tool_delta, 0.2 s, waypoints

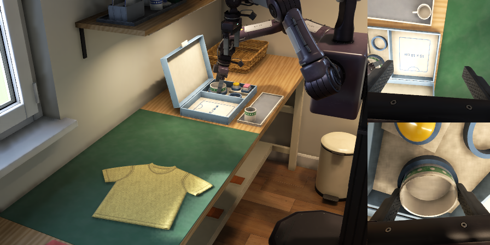R 156 914 2151, -21 98 -1, 6 0 -100, 84. L 190 608 1846, 0 100 0, -45 0 -90, 110. Base. Camera 954, -1 46 89, 100 2 0

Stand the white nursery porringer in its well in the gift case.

R500500502500500500496 L501500500500500500500 B499500500
